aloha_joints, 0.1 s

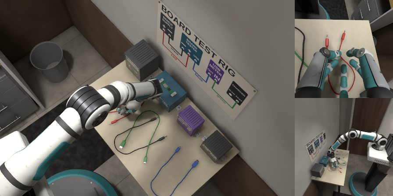R joints -14 75 69 -150 -65 138, 544 237 60, -47 35 -81, 76 62 -18, 33, tips 0 -25 147, 23 -7 147, 15 20 147, -15 20 147, -23 -8 147. Torso joints 842. Base. Camera 385 -274 1369, 20 33 -92, 85 -53 -1
[-0.248, 1.305, 1.199, -2.620, -1.129, 2.414, 0.21, 0.000, -0.025, 0.147, 0.023, -0.007, 0.147, 0.015, 0.020, 0.147, -0.015, 0.020, 0.147, -0.023, -0.008, 0.147, 0.842, 0.000, 0.000, 0.000]

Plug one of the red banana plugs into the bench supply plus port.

[-0.271, 1.359, 1.102, -2.714, -1.211, 2.357, 0.21, 0.000, -0.024, 0.147, 0.024, -0.008, 0.147, 0.014, 0.020, 0.147, -0.014, 0.020, 0.147, -0.023, -0.008, 0.147, 0.842, 0.000, 0.000, 0.000]
